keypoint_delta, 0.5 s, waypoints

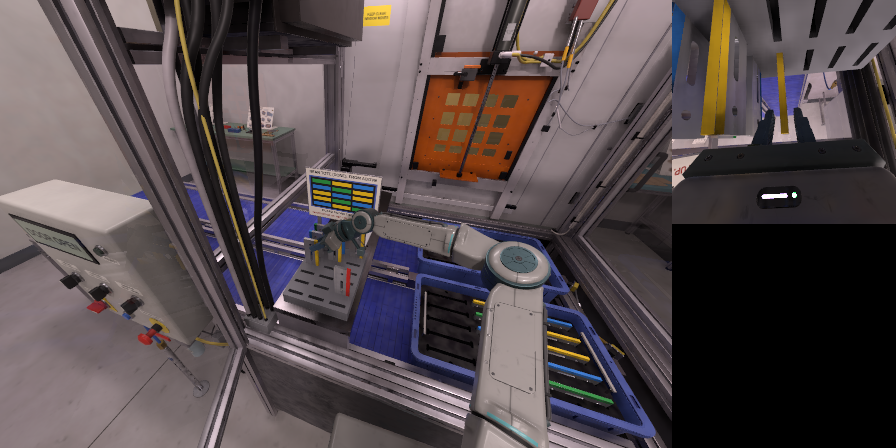R -72 518 599, -72 64 26, -33 0 -94, 27. Base. Head 16 35. Camera 1615, 0 58 81, 100 0 0

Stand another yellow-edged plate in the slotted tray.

R500481501492500474510499525 B500500500 E500500
